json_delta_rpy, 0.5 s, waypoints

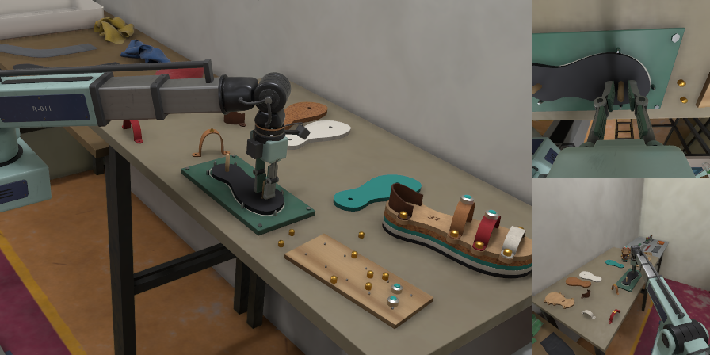R 495 -505 49, 0 0 -100, 0 -100 0, 22. Base. Camera -339 -1517 795, 56 68 -48, 79 -61 7

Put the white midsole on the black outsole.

{"arm": {"position": {"x": 21.2, "y": 15.4, "z": 67.7}, "rotation": {"roll": 0.1, "pitch": 0.0, "yaw": 0.0}}}
